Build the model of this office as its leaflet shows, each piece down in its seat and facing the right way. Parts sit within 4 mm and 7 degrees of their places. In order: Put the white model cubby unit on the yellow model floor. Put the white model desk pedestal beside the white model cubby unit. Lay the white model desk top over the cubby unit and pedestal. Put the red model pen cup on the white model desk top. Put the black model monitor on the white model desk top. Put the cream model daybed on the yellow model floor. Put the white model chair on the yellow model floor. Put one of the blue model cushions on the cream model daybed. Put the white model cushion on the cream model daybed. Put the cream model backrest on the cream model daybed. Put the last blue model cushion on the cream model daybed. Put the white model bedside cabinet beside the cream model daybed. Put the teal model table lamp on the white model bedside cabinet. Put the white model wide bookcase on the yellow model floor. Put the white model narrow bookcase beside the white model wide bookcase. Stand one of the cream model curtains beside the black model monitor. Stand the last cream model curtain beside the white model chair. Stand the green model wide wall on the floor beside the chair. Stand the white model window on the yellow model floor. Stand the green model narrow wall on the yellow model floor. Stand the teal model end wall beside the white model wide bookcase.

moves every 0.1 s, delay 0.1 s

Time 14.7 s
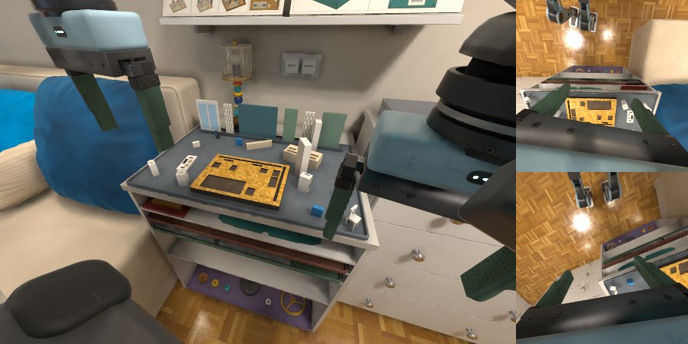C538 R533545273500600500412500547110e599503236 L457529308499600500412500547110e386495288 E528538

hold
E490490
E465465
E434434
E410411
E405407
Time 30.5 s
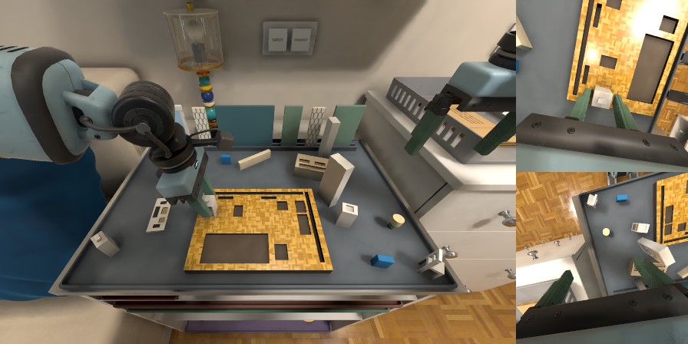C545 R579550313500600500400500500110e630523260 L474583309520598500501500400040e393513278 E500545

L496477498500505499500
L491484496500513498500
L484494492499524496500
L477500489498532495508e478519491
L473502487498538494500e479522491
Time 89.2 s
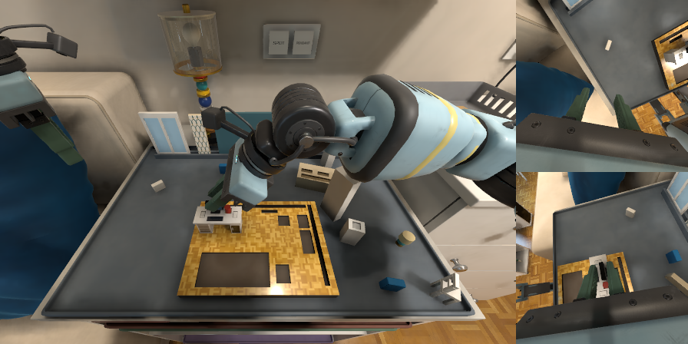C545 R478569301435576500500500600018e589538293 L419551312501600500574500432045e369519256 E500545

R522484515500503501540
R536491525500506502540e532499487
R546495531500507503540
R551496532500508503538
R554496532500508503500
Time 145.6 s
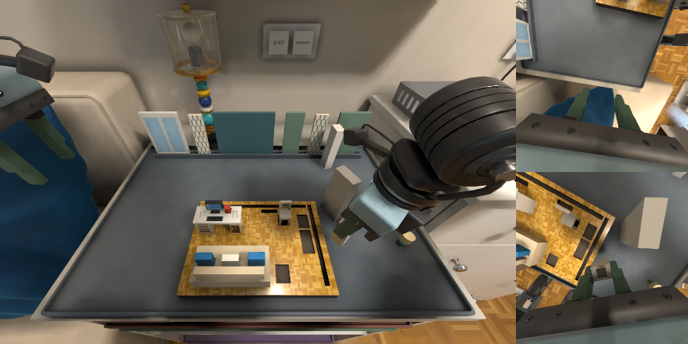C545 R537576290485598511565502576030e621521269 L420550303500600500494500400045e366520251 E500545

R489501493499458500500e493504508
R489500493499458500500
R489500492499458499500
R490500492500457499500
R491501493500457499500
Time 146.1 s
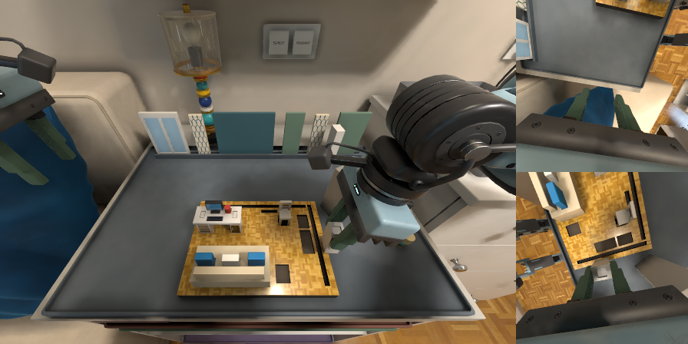C545 R531577287483598497499503600030e617523274 L420550303500600500494500400045e366520252 E500545

R491501493500458499500e482502514
R491500493500458499500e482499513
R491500494500458499500
R491500494500458499500
R491500495500458499500
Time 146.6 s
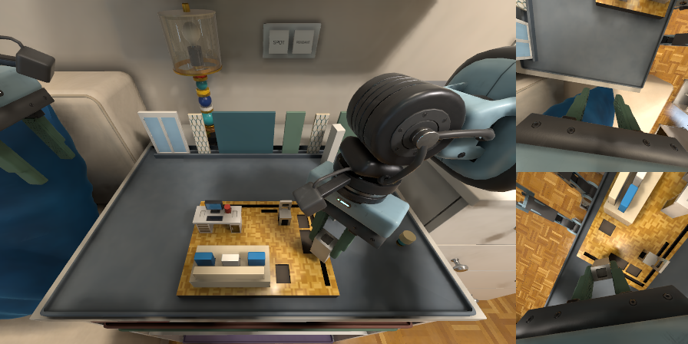C545 R526576282493599486422504563030e606525283 L420550302500600500494500400045e366520251 E500545

R492501495500458499500e479500512
R492501495500458499500
R491500495501459499500
R491500495501459500500
R491501496501458500500e480501508
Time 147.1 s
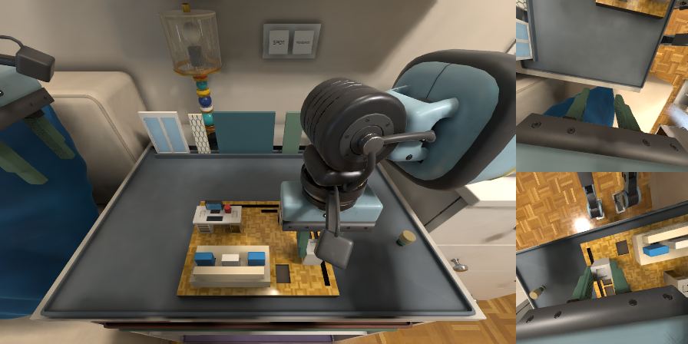C545 R521577279506599486401505489030e594527289 L420550302500600500494500400045e366520251 E500545

R491501496501458500500e480499507
R491500496501458500500
R490500496500458500500e482501506
R490501496500458500500e484491503
R489500497501459500500e486489502
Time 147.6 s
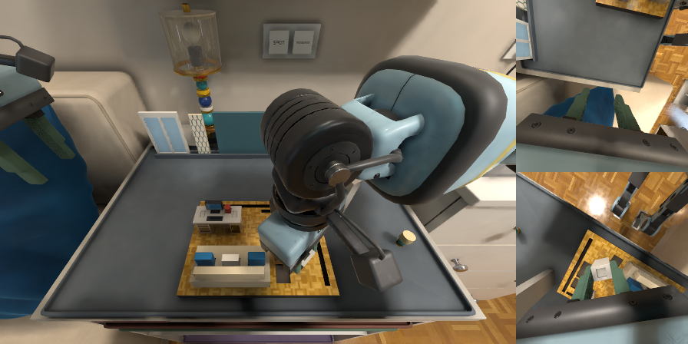C545 R516578277514599496439505421030e584526293 L420550303500600500494500400045e366520251 E500545

R490501497501460500500e486495502
R491501497500464500500
R493503498500475501500
R496507498500485501500
R498505499500493500500
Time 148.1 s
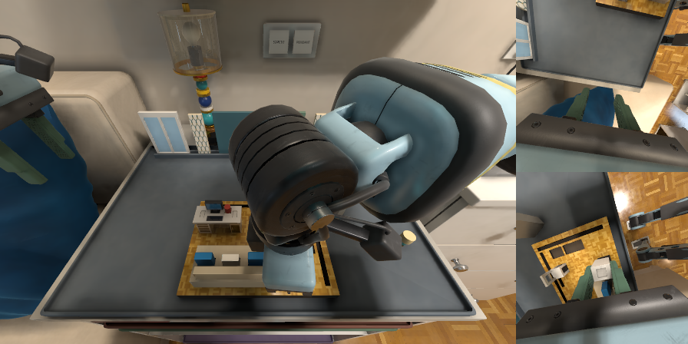C545 R511578276512599506496506400030e579526294 L420550302500600500494500400045e366520251 E500545

R500502500
hold
hold
hold
R500502500
R500504501
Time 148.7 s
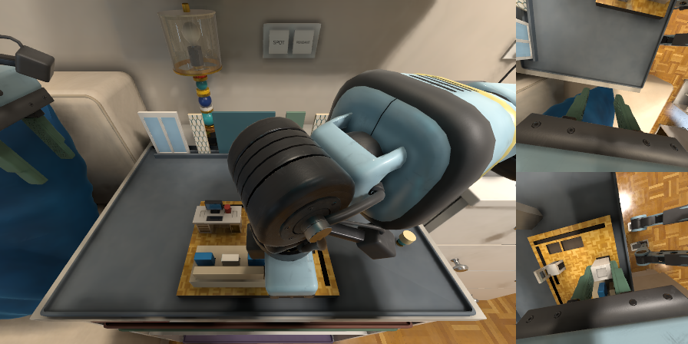C545 R511580275512599506500506400030e579527294 L420550302500600500494500400045e366520251 E500545

R500504501
R501503500
R502502498
R503501497
R501501498498500498500
